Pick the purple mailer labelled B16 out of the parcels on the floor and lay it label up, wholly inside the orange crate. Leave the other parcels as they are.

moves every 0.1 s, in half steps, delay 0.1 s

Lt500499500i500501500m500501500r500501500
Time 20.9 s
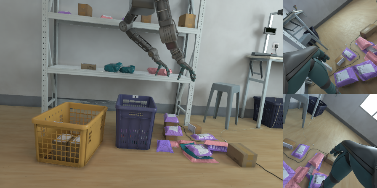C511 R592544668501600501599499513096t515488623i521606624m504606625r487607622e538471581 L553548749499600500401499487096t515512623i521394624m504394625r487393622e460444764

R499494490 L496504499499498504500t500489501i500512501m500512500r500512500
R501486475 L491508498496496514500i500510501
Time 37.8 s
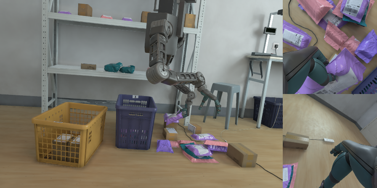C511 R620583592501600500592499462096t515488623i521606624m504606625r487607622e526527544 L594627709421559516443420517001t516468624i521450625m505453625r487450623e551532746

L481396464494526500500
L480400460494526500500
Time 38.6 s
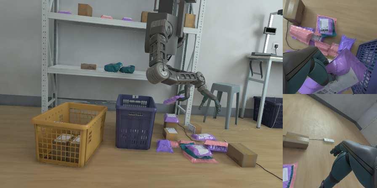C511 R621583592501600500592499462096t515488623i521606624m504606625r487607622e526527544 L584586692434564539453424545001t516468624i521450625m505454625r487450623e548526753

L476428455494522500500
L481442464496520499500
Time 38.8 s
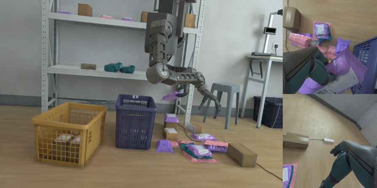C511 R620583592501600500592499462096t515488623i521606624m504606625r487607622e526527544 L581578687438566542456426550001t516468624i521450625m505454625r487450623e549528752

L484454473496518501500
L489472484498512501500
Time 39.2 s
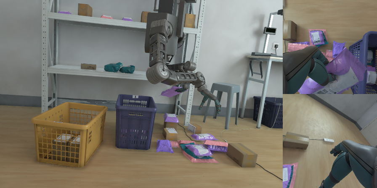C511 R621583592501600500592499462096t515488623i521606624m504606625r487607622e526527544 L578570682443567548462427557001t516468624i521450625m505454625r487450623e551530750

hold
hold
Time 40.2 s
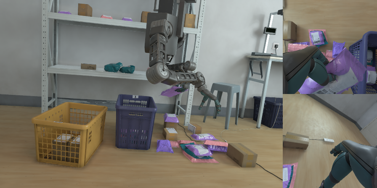C511 R621583592501600500592499462096t515488623i521606624m504606625r487607622e526527544 L578570682443567548462427556001t516468624i521450625m505454625r487450623e551530750

hold
hold
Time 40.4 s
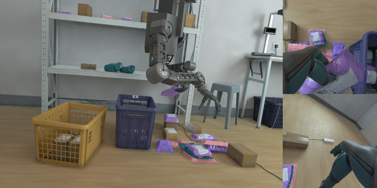C511 R621583592501600500592499462096t515488623i521606624m504606625r487607622e526527544 L578570682443567548462427557001t516468624i521450625m505454625r487450623e551530750

hold
B497499498
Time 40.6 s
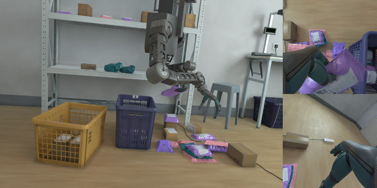C511 R621583592501600500592499462096t515488623i521606624m504606625r487607622e526527544 L578570682443567548462427557001t516468624i521450625m505454625r487450623e551530750

B493496494
B488493489
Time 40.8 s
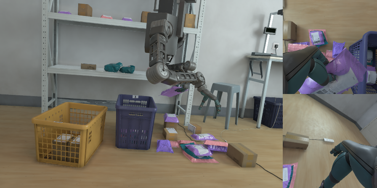C511 R620582592501600500592499461096t515488623i521606624m504606625r487607622e524527544 L578570682443567548462427557001t516468624i521450625m505454625r487450623e551530750

B482490484
B477487479
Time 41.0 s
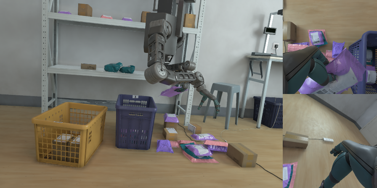C511 R616582590501600500592499460096t515488623i521606624m504606625r487607622e518527544 L576570681444567549463427557001t516468624i521450625m505454625r487450623e549530749

B473483475
B470480472
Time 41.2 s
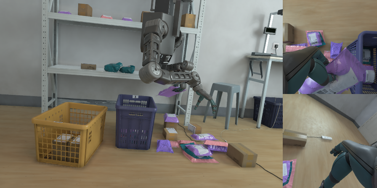C511 R608582587501600500590499457096t515488623i521606624m504606625r487607622e507527544 L570570679445567551465427558001t516468624i521450625m505454625r487450623e546530748

B466477468
B461474464
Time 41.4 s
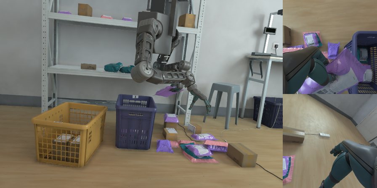C511 R597583583501600500588499453096t515488623i521606624m504606625r487607622e494527544 L564570676448567553467427560001t516468624i521450625m505454625r487450623e542530746

L496500499 B458469461
B456465458
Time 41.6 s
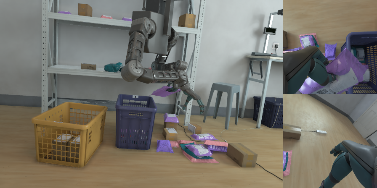C511 R584582578501600500586499448096t515488623i521606624m504606625r487607622e477527544 L555570673451567556470427562001t516468624i521450625m505454625r487450623e536530743

B453461455
B451458452
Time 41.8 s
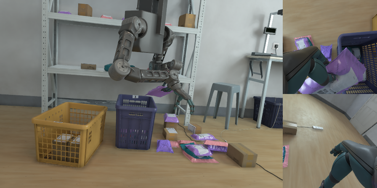C511 R566583572501600500582499443096t515488623i521606624m504606625r487607622e458527545 L544570669454567559474427563001t516468624i521450625m505454625r487450623e530530739

B450454450
B450450448
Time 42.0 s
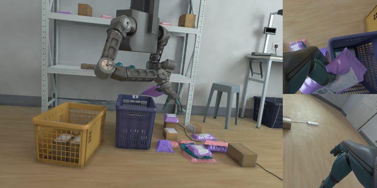C511 R547582565501600500578499437096t515488623i521606624m504606625r487607622e437527546 L532570664458567562479427565001t516468624i521450625m505454625r487450623e522530735

B451446447
B452442446
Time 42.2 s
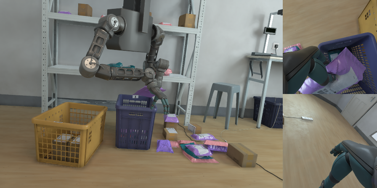C511 R525583560501600500573499432096t515488623i521606624m504606625r487607622e414527548 L518570659463567565484427566001t516468624i521450625m505454625r487450623e514530730

B453440446
B454438445
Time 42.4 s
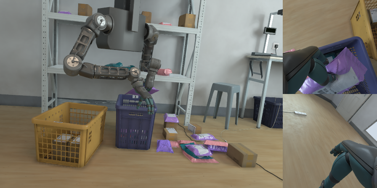C511 R503583553501600500567499426096t515488623i521606624m504606625r487607622e390527551 L503570652469567567489427567001t516468624i521450625m505454625r487450623e505530724

B457437445
Lt504459480 B461435446
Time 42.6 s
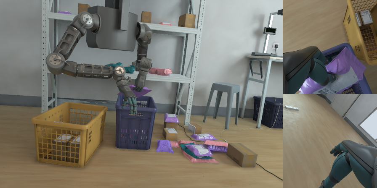C511 R479582548501600500561499421096t515488623i521606624m504606625r487607622e367527554 L487570647474567570495427568001t516468624i521451625m505454625r487450623e495530717

B465435447
B468436448
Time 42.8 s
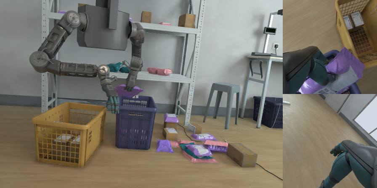C511 R456583544501600500555499416096t515488623i521606624m504606625r487607622e345527557 L471570642480567572500427568001t516468624i521451625m505454625r487450623e485530710

B471438449
B475439451
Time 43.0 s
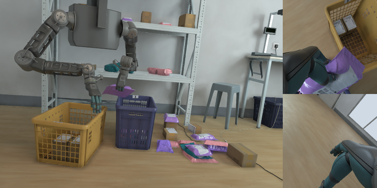C511 R433582539501600499548499412096t515488623i521606624m504606625r487607622e325527562 L457570635485567573505427568001t516468624i521451625m505454625r487450623e476530704

Lt504459479 B479441454
B482445456
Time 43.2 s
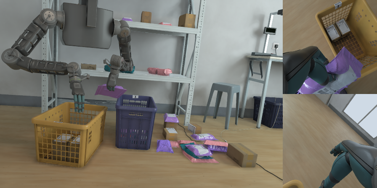C511 R413583536501600500542499409096t515488623i521606624m504606625r487607622e306527566 L443570631490567574510427567001t516468624i521451625m505454625r487450623e467530697

B484449459
B487453462
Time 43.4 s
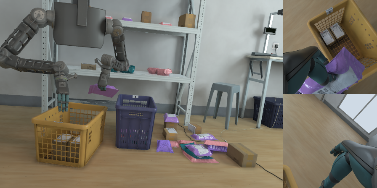C511 R394582533501600499536499407096t515488623i521606624m504606625r487607622e291527570 L430570626495567574515427567001t516468624i521451625m505454625r487450623e459530691

B491457466
B493462470
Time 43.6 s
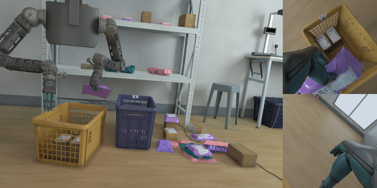C511 R379583532501600499531499405096t515488623i521606624m504606625r487607622e278527573 L420570623499567574518427566001t516468624i521451625m505454625r487450623e453530686

B494467474
B496472478
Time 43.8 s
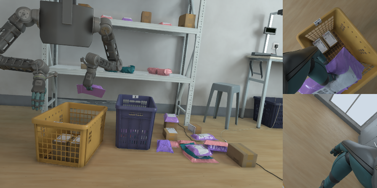C511 R367583531501600499527499404096t515488623i521606624m504606625r487607622e269527576 L412570619502567574521427565001t516468624i521451625m505454625r487450623e447530681

B497478482
B498484487
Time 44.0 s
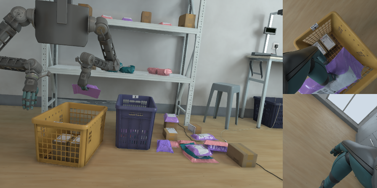C511 R358583530501600499524499403096t515488623i521606624m504606625r487607622e262527578 L406570617504567574523427564001t516468624i521451625m505454625r487450623e444530679

B499489491
hold
